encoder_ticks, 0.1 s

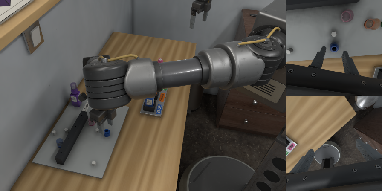R joints 107 33 -112 99 -76 12 154, 541 -265 204, 0 0 -100, 0 -100 0, 110. L joints 94 62 -120 101 -63 -3 -41, 451 471 58, 1 0 -100, 20 -98 0, 43. Torso joints 768. Base. Camera -69 847 815, 48 -55 -68, -73 -68 3
3261,2426,778,3172,1186,2183,3806,110,3113,2752,680,3194,1334,2011,1582,43,768,0,0,2048

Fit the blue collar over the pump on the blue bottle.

3261,2425,778,3172,1186,2183,3806,110,3099,2748,679,3185,1347,2007,1576,43,768,0,0,2048
